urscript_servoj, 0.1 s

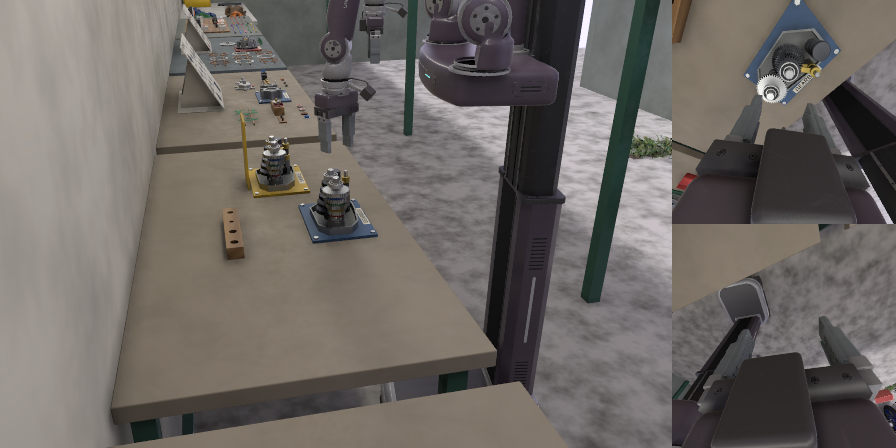R joints 54 29 -9 137 1 23 -55, 239 -434 311, 0 0 -100, 0 -100 0, 94. L joints -11 24 36 108 0 12 -38, 367 130 210, 0 0 -100, -75 -66 0, 60. Torso joints 923. Base. Camera 394 1502 648, -1 -90 -43, -100 2 -1
servoj([0.9446, 0.5092, -0.1505, 2.3875, 0.0122, 0.3963, -0.9560]) # right
rq_move(0) # right
servoj([-0.1846, 0.4258, 0.6225, 1.8796, -0.0069, 0.2148, -0.6622]) # left
rq_move(93) # left
set_torso([0.923])
set_base([0.000, 0.000, 0.0000])

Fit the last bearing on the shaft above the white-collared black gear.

servoj([0.9420, 0.5121, -0.1504, 2.3847, 0.0105, 0.3960, -0.9524]) # right
servoj([-0.1098, 0.3087, 0.6054, 1.9781, -0.0171, 0.2580, -0.7268]) # left
set_base([0.000, 0.000, 0.0001])
